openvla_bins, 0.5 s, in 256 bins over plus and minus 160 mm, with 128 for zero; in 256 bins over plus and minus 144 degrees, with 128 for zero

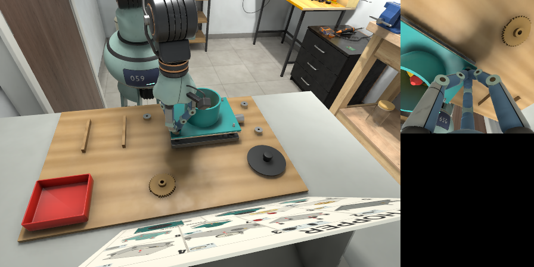R -60 -23 566, -4 71 70, -96 16 -22, 0, tips 0 -5 147, 6 5 147, -6 5 146. Base. Camera 470, 5 -70 -71

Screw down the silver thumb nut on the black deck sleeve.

128 128 129 126 167 167 0 128 128 128 128 128 128 128 128 128 128 128 128
